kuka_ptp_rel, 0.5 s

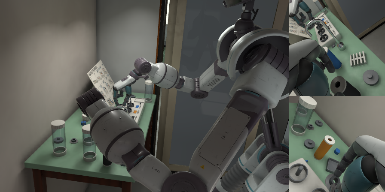R joints 39 44 -19 119 45 -76 10, 651 -245 128, 4 1 -100, 91 42 4, 7, tips 21 39 153, 24 77 155, 9 55 79. L joints 52 41 -31 108 82 -86 -48, 601 158 115, 0 0 -100, 1 100 0, 30, tips 24 -23 135, 24 -93 137, 9 -54 93. Torso joints 498. Base. Camera 315 1028 663, 15 -93 -34, -98 -18 6

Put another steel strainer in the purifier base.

R: PTP_REL {A1 -3.70, A2 1.90, A3 1.10, A4 0.44, A5 2.53, A6 3.47, A7 -3.58}
R: GRIP(0.0)
L: PTP_REL {A1 -0.03, A2 0.03, A3 0.00, A4 0.18, A5 -0.04, A6 0.01, A7 0.12}
L: GRIP(30.9)
